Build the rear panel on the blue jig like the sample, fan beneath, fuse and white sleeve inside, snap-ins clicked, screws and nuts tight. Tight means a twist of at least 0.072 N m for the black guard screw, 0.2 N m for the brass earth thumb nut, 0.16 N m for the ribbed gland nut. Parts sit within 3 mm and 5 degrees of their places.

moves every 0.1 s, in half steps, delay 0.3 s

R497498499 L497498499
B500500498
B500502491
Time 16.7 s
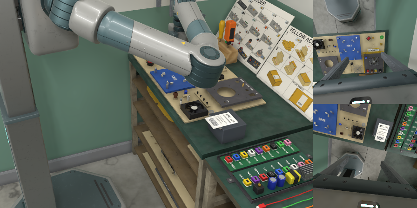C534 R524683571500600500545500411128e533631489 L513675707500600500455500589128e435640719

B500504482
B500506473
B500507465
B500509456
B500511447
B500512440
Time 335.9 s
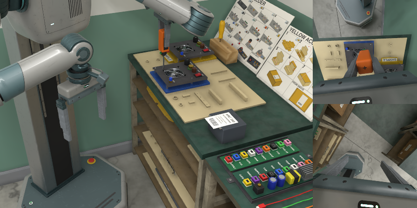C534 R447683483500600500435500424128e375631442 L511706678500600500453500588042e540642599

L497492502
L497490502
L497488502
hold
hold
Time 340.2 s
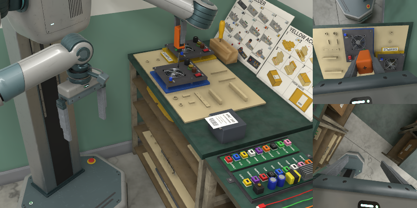C534 R447683483500600500435500424128e375631442 L531705685500600500453500588042e543636602

hold
L498510501
hold
L498510501
hold
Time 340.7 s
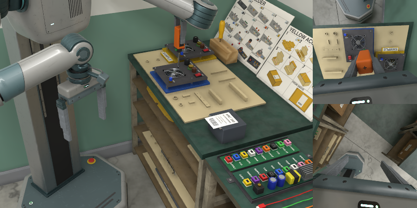C534 R447683483500600500435500424128e375631442 L531705685500600500453500588042e543637603

hold
hold
hold
L498510501
hold
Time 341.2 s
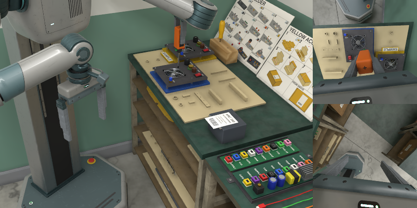C534 R447683483500600500435500424128e375631442 L531706685500600500453500588042e543637603

L498510501
hold
hold
L499510503
hold
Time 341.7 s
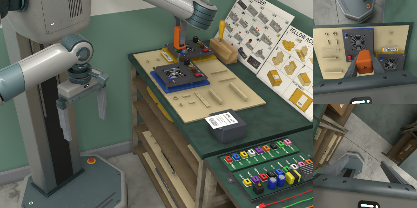C534 R447683483500600500435500424128e375631442 L531706685500600500453500588042e543637602

hold
L497510502
L498510501500500500500
hold
hold
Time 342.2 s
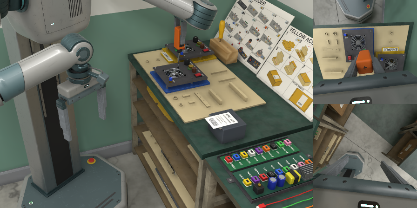C534 R447683483500600500435500424128e375631442 L531706685500600500453500588042e543637603

hold
hold
hold
hold
hold
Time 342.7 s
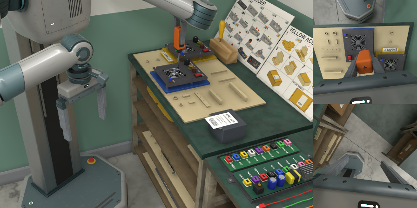C534 R447683483500600500435500424128e375631442 L531706685501600500452500588042e543637603

hold
hold
L498512501
hold
hold
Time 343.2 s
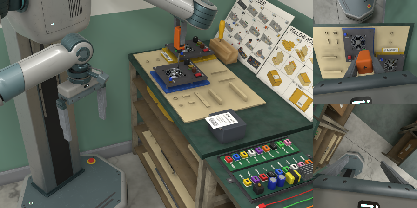C534 R447683483500600500435500424128e375631442 L531706685501600500451500587042e543637603

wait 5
L499508503501498502500
L499502503501496502500
L499500503500494500500
L498498501
L498494501500498500500
L498492501
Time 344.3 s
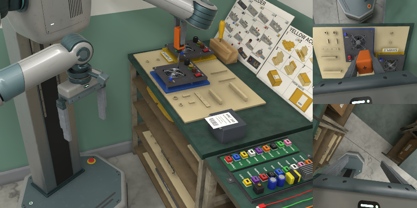C534 R447683483500600500435500424128e375631442 L531706685500600500450500586042e543637603

L498490501
L498490501
hold
hold
hold
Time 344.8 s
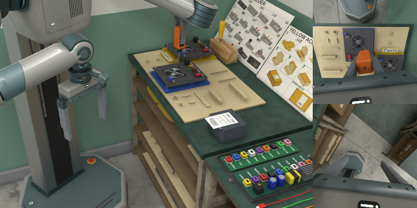C534 R447683484500600500435500424128e375631442 L531705685500600500449500586042e544636603

L497490502
L499482503
L516464513500502500500
L539454529
L572456550500504500500
L596472568500506500500
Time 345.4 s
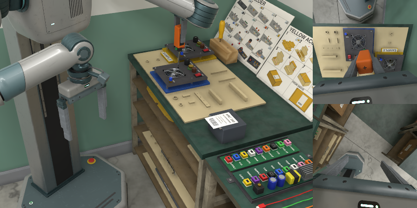C534 R447683484500600500435500424128e375631442 L531703686500600500449500586042e544634603

L611486579500506500500
L616492583501506497500
L618494582501506497500
L617494581501508497500
L617496581501508497500
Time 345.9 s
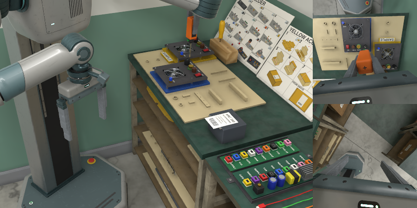C534 R447683484500600500435500424128e375631442 L551697700499600500452500588042e549629616

L617494581
L617494581501506497500
L617494581501506497500
L613496578501508497500
L607496573502506496500
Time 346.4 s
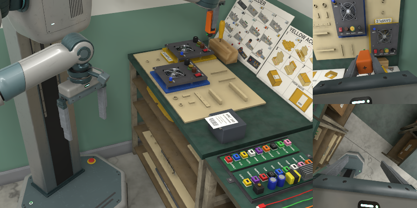C534 R447683484500600500435500424128e375631442 L577697717499600499457500590042e552627637

L589500561501506494500
L570506547
L542510530499504496500
L519512514
L505508504
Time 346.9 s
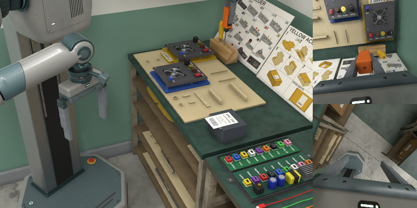C534 R448683484500600500435500424128e374631442 L599698732499600500461500592042e550624663

L501502497
hold
hold
hold
hold
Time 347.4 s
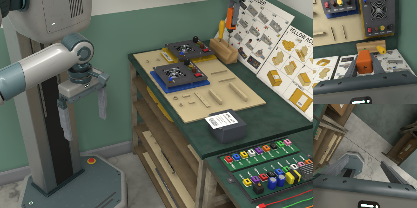C534 R447683484500600500435500424128e374631442 L602700734500600500462500592042e548624668

hold
L494494499
L494492499
hold
hold
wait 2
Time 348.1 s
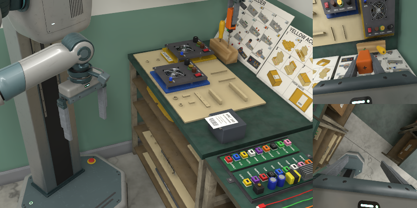C534 R447683484500600500435500424128e374631442 L601700734500600500462500592042e548624668

L496496498
L493500497
L493504497
L494506499
L497508499
L497508499
L497508499
hold
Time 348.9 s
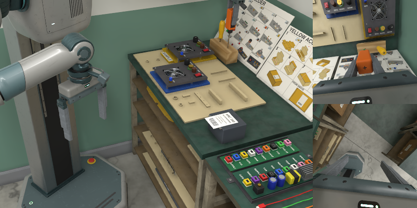C534 R447683484500600500435500424128e374631442 L601701733500600500462500592042e548625667

hold
hold
L496508498
L496524498
L497542499
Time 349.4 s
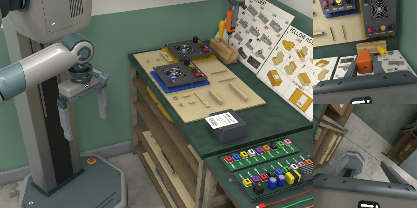C534 R447683484500600500435500424128e374631442 L601703733500600500462500592042e548626668

L497550499
L496550501
L496544498e490518517
L496528498
L496514498500500500522
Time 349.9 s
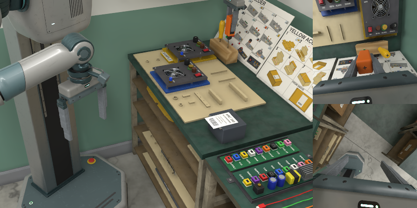C534 R448683484500600500435500424128e374631442 L601713733500600500462500593042e546631670

hold
hold
L497498499
hold
hold
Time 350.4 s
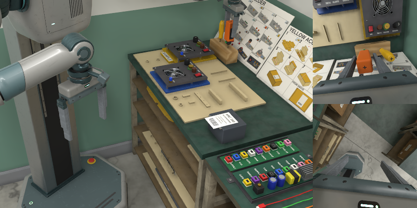C534 R447683484500600500435500424128e374631442 L601717733500600500462500592064e545633671

hold
hold
hold
L497482499
L497464499
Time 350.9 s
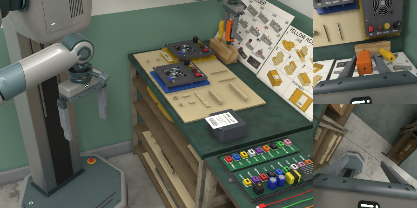C534 R447683484500600500435500424128e375631442 L601717733500600500462500592064e545633672

L496436501
L496418501
L494408499
L495410496
L485422488e519460468
L471438478
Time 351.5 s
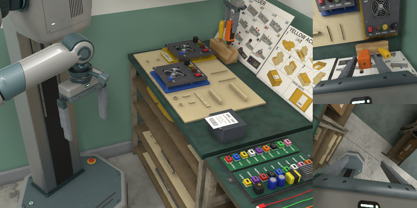C534 R447683484500600500435500424128e375631442 L601707734500600500462500592064e548627668

L450456461
L433470444
L422480434
L422484434
L432488445e505504417
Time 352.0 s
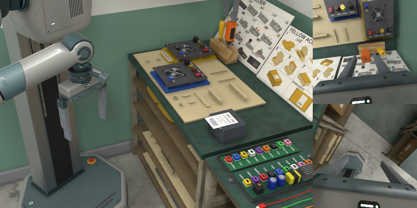C534 R447683484500600500435500424128e375631442 L596693729501600500462500592064e552622654

L445492457e502500438
L462494472
L474496483
hold
L492498496
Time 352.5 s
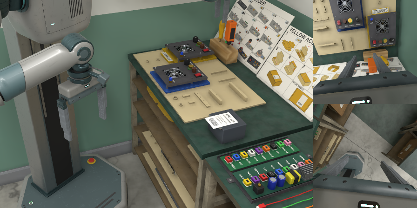C534 R447683484500600500435500424128e375631442 L582690717501600500462500593064e553623637

hold
hold
hold
hold
hold
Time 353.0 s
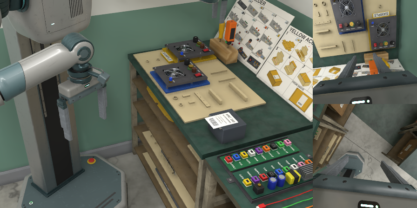C534 R447683484500600500435500424128e375631442 L580690716500600500462500592064e553623636

hold
hold
hold
hold
hold
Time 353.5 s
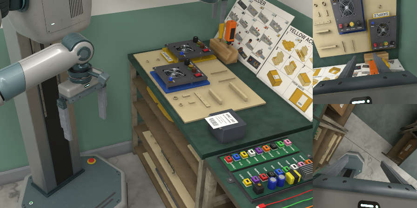C534 R447683484500600500435500424128e375631442 L580690716500600500462500592064e553623636

done
